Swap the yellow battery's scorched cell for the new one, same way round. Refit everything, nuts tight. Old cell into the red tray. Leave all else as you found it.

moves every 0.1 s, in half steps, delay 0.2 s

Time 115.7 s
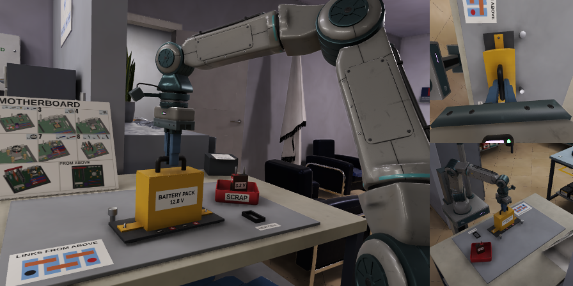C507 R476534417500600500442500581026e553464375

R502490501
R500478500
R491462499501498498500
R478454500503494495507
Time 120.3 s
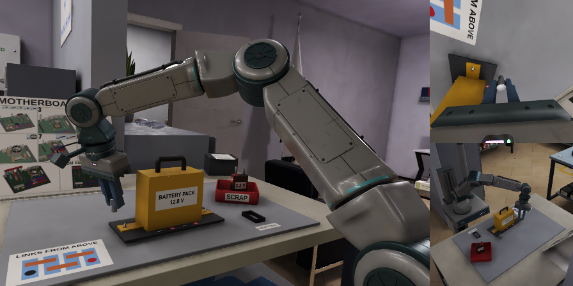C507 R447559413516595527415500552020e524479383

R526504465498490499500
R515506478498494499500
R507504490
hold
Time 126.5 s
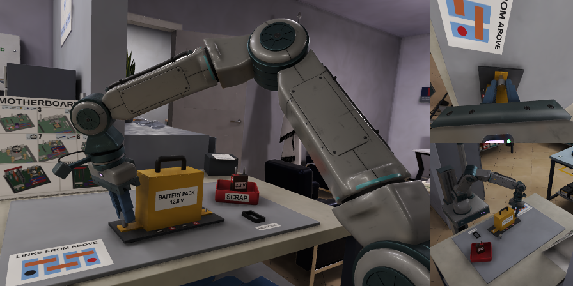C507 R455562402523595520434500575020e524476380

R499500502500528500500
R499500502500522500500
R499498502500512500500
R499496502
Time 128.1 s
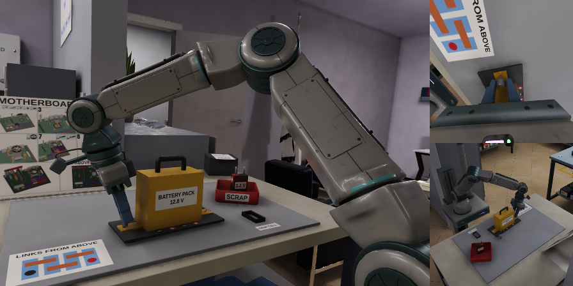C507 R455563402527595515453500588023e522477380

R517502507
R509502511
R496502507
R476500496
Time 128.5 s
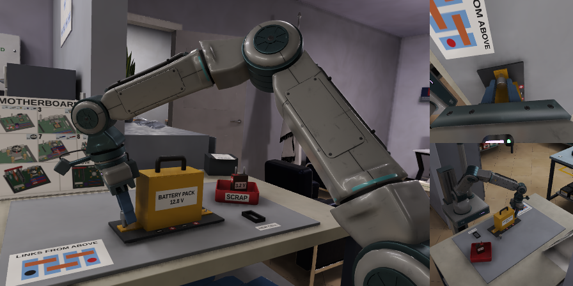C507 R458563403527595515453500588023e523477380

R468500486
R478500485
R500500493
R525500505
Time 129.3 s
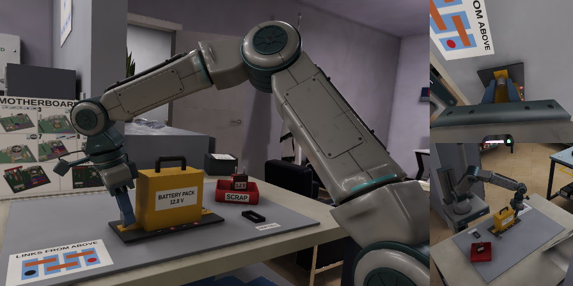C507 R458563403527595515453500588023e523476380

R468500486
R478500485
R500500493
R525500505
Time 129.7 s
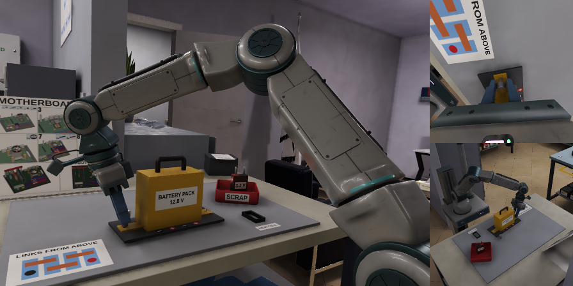C507 R453563401528595515453500588023e520478379

R532500514
R520500516
R499498509
R476500496
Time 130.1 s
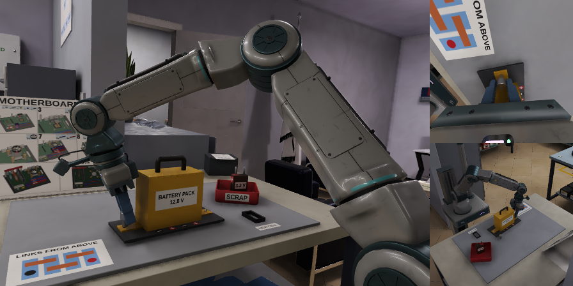C507 R457563403527595515453500588023e523476379

R468500486
R478500485
R500500493
R525500505e522490503
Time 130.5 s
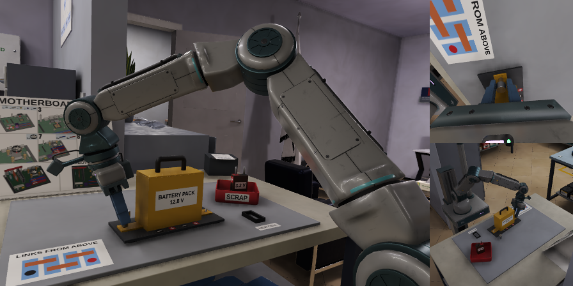C507 R453563401528595515453500588023e520478379

R533498515e527490506
R520498516
R497498508
R475500495
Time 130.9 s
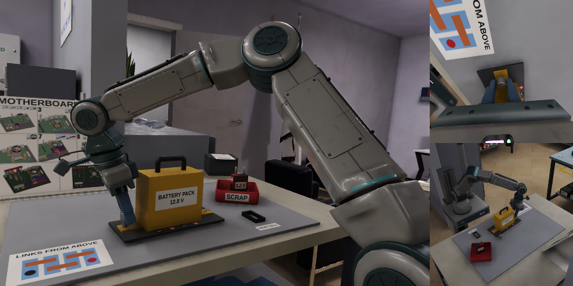C507 R458563403527595515453500588023e523477380

R468502486
R478500485
R500500493
R524500504
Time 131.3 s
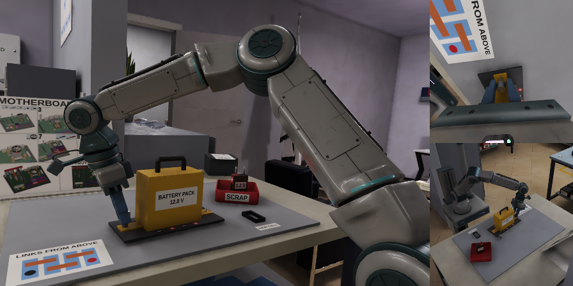C507 R453563401528595515453500588023e520478380

R532500514
R522500517
R499500509
R475500495
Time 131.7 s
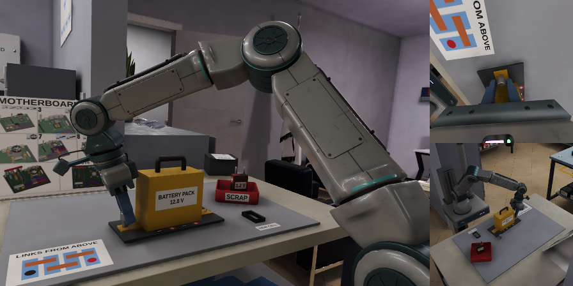C507 R458563403527595515453500588023e523477380

R467500485
R478500485
R502500494
R525500505
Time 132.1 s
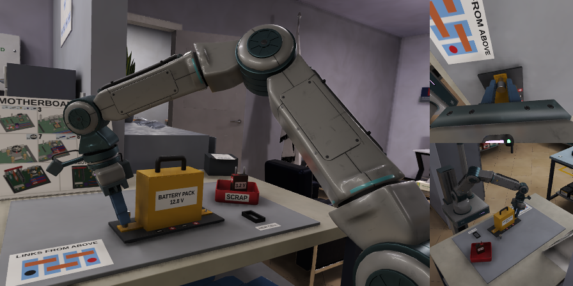C507 R453563401528595515453500588023e520478379

R532498514
R520498516
R499498509
R476500496
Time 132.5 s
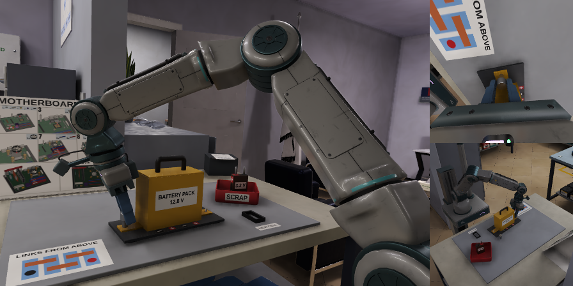C507 R458563403527595515453500588023e523476379

R468502486
R478500485
R500500493
R525500505
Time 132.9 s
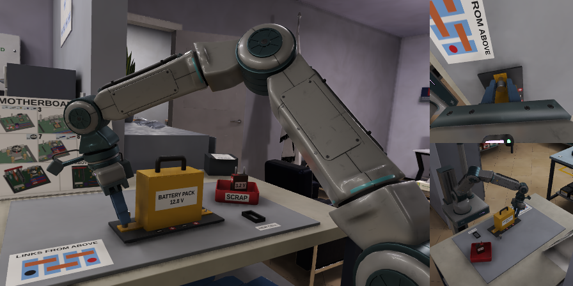C507 R453563401528595514453500588023e520478379

R533500515e527490506
R520500516
R497500508
R475500495
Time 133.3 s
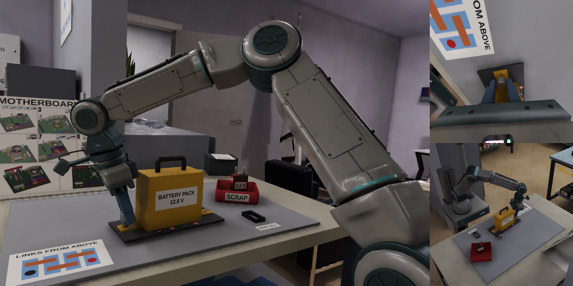C507 R458563403527595515453500588023e523477380

R468500486
R478500485
R500500493
R524500504
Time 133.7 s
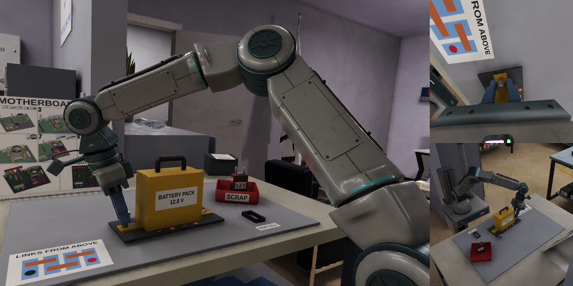C507 R453563401528595515453500588023e520479380

R533500515
R522498517
R502498511
R475500495
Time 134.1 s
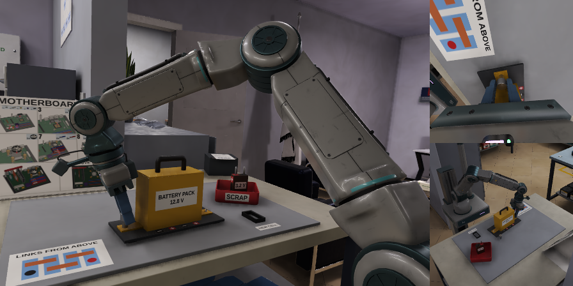C507 R458563403527595515453500588023e523477380

R466502487
R471502485
R492502494
R509500501
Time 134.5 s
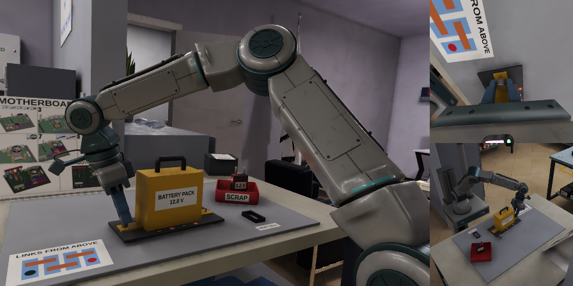C507 R454563401528595514453501588023e520479380

R516498506
R511498505
hold
hold
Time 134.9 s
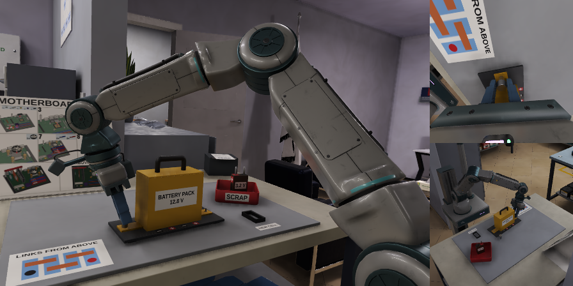C507 R455563402527595515453500588023e521477379

R500500500500500500493
hold
hold
R500500500500500500493
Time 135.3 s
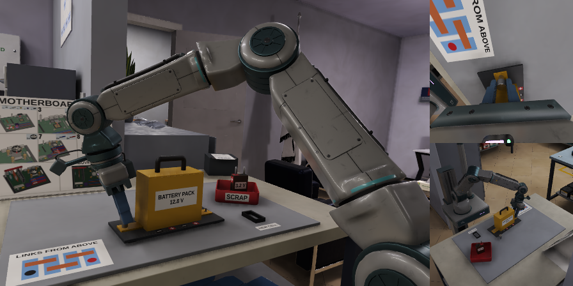C507 R455563402527595515452500588020e521477379

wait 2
R500500500500506500500
R500500500500512500500
R500500500500520500500
R500500500500524500500
R500500500500522500500
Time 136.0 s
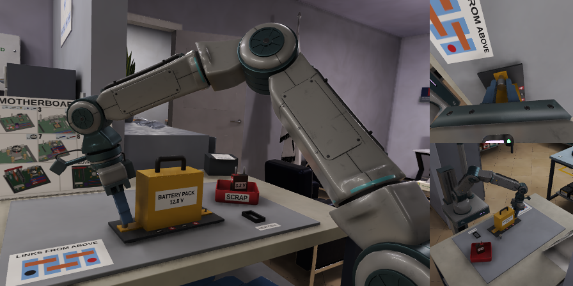C507 R455563402529595512461500592020e521478379

R500500500500516500500
R500500500500510500500
hold
hold
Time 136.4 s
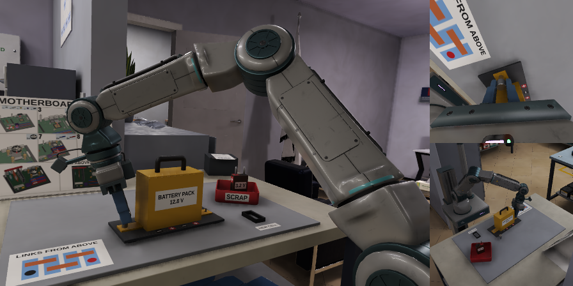C507 R455563402530595510469500595020e520478379

R500500500500510500500
R500500500500518500500
R500500500500528500500
R500500500500534500500
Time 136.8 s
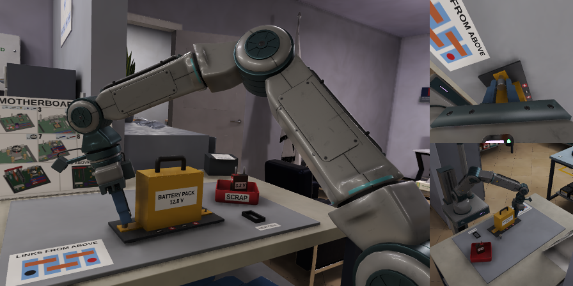C507 R455563402530595508475500597020e519479380

R500500500500532500500e499506509
R500500500500526500500
hold
hold
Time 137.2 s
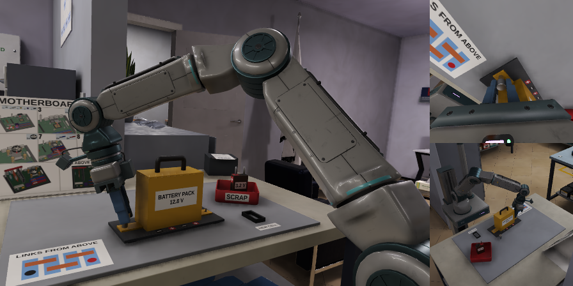C507 R456563402531595502495500600020e519480381

hold
R500500500499502502510
hold
R500500500500502500500
hold
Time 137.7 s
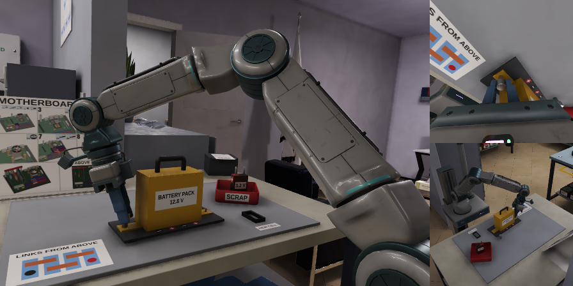C507 R455563402531595501497500600030e519480381

hold
hold
R502490501
R501478503500502500500
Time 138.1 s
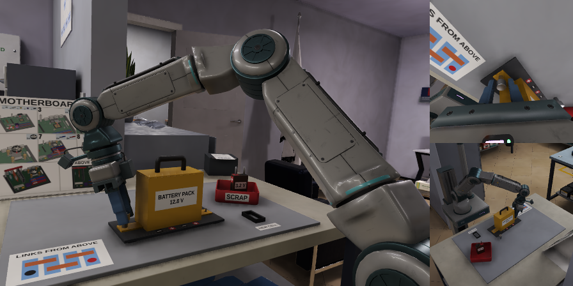C507 R455563402531595501498500600030e519480381

R494466513500510500500
R487464527500518500504
R479474542500528500500
R478488550500536500500
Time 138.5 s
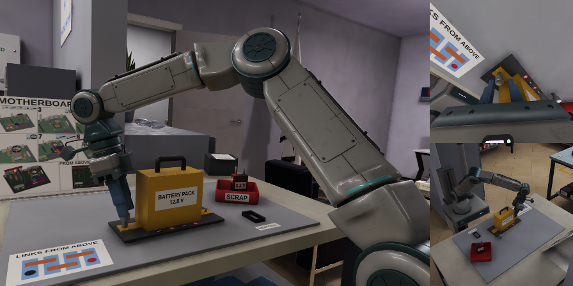C507 R454557404531595499504500600034e518480381

R486498553500540500500
R495500550500540500500
R509500547502538501500
R520500542502538501500
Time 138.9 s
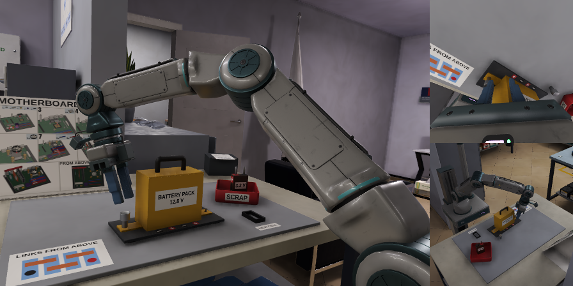C507 R451556415530595490530500595034e514487385

R530500542500538500500
R536500539500540500500
R544500539500540500500
R546498538500538500500
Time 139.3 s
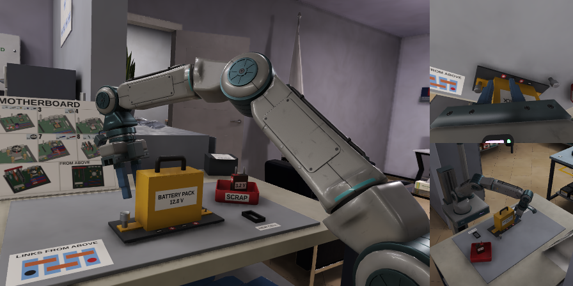C507 R456556423526595483555500583034e517488389

R548500537500538500500
R548502537500540500500e538494518
R549500538500540500500
R549498538500538500500
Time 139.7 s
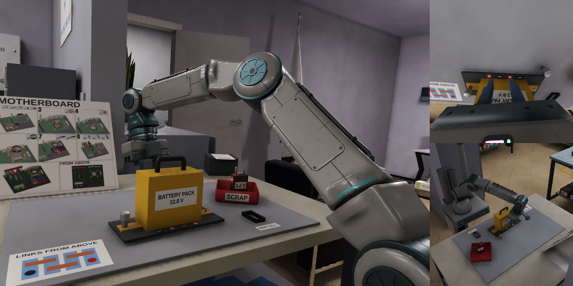C507 R466556431520595477576500565034e524487392

R549498538500538500500
R548500537500538500500
R548500540500540500500
R546502538500540500500
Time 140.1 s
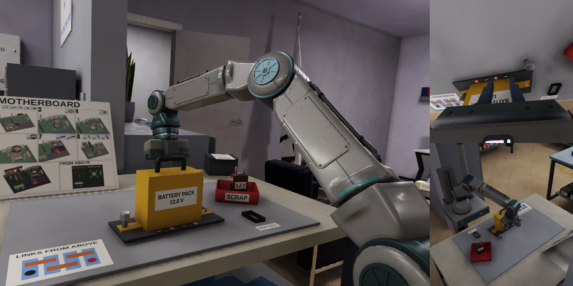C507 R477556440512595471592500538034e531485394

R545506537500538500500
R543510533500534500500
R531514526500524500500
R515516513500514500500
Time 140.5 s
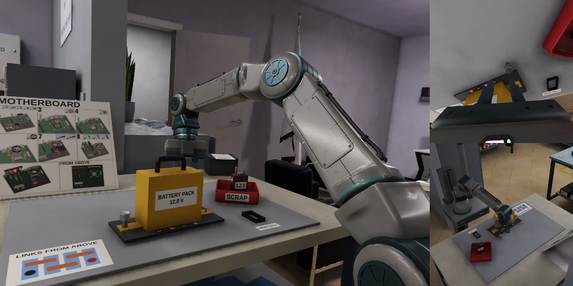C507 R485557446505595469599500516034e537485397

R504512505
hold
hold
hold
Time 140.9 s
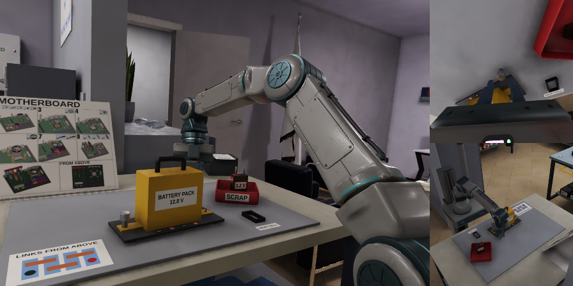C507 R487559448503595469600500510034e538486398

hold
R500508500
R502518501
R502528501
R500532500
R500528500
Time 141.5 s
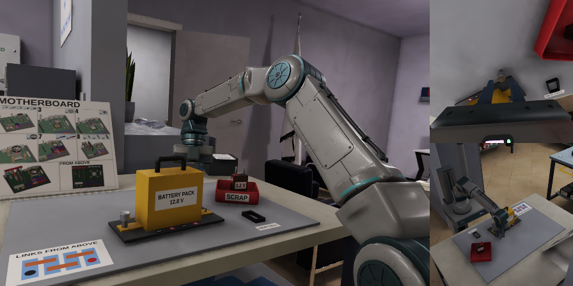C507 R487562448503595469600500510034e538486398

R500522500
R500512500
hold
hold
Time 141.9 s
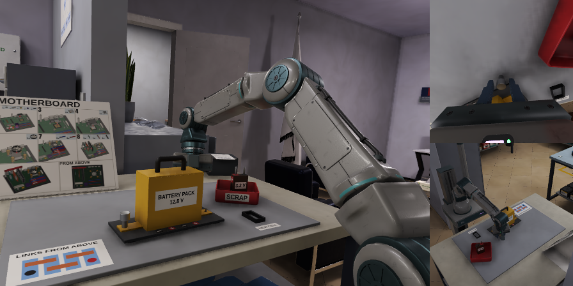C507 R487567448503595469600500510034e537487399

R501500498500500500493
hold
R500500500500500500493
hold
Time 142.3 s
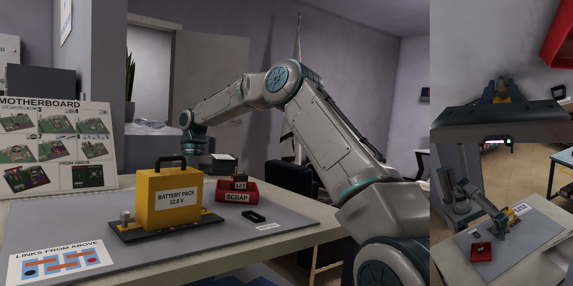C507 R487567448503595469600500510027e538487399

R500500500500500500493
hold
R500500500500500500493
R500500500500500500504
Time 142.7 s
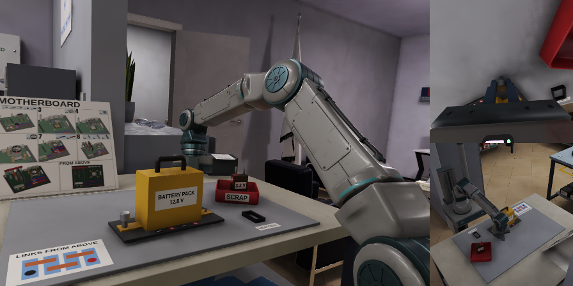C507 R487567448503595469600500510020e538487399

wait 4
R500490500
R501478498
R506462492500508500500
R512456482500518500500
R520466470500528500500e533460469
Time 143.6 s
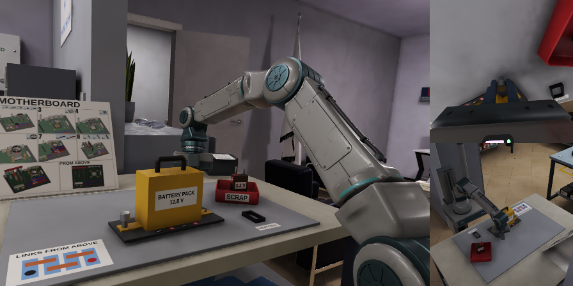C507 R488563448503595469600500508020e538486398

R523482462500534500500
R525494459499538502500
R525498459500540500500
R526502457500540500500
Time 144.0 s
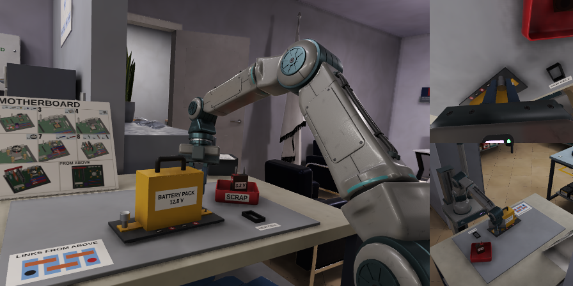C507 R493559440494595469598500482020e545477390

R526502462500536500500
R520504470500528500500
R513506480500520500500
hold
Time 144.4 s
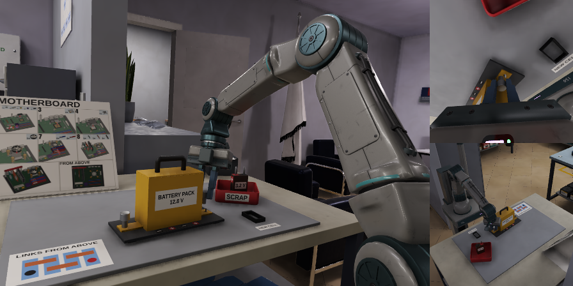C507 R497559433488595472592500461020e549469382

hold
hold
R500500500
hold
hold
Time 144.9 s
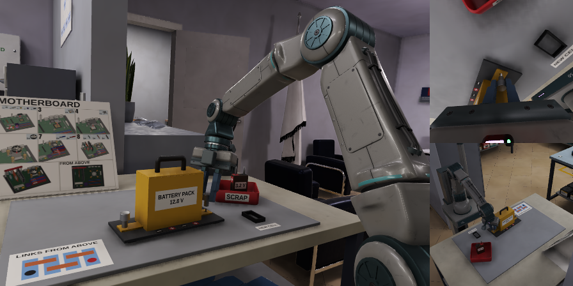C507 R498560432487595472590500457020e550468380

hold
R500502500
R501506498
R501510498
R501512498
R500510500
R500510500
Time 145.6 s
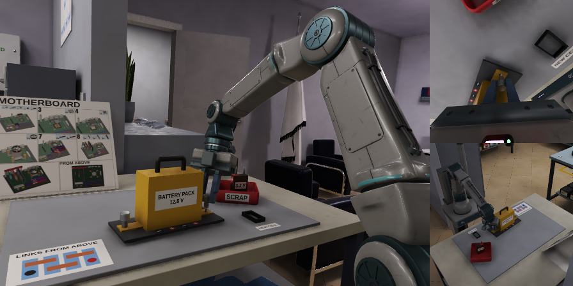C507 R498561432487595472590500457020e550469381

hold
hold
R500502500500508500500
R499502502500516500500
